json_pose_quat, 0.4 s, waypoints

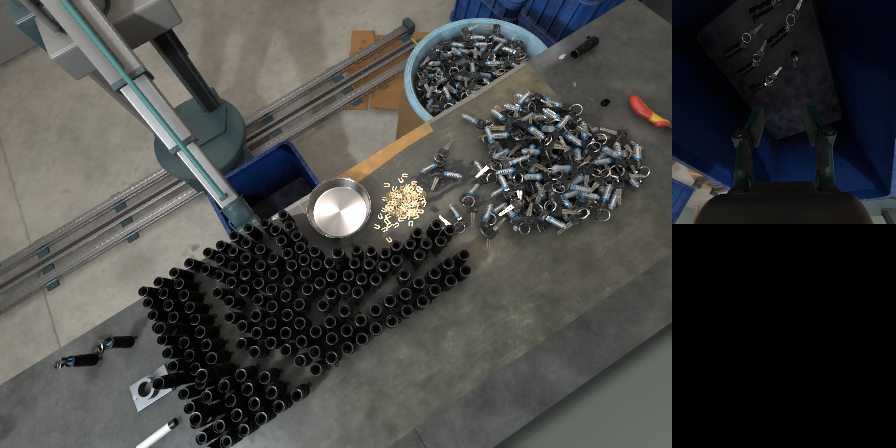R 694 77 335, -4 7 -100, -40 -92 -5, 52. Base. Camera 1170 218 1541, -32 7 -94, 52 85 -12
{"arm": {"position": [0.694, 0.077, 0.335], "rotation": [0.030, -0.978, 0.204, 0.024], "gripper": 0.052}, "base": [0.000, 0.000, 0.000]}

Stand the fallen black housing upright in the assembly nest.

{"arm": {"position": [0.682, 0.144, 0.491], "rotation": [0.107, -0.952, 0.272, 0.088]}}
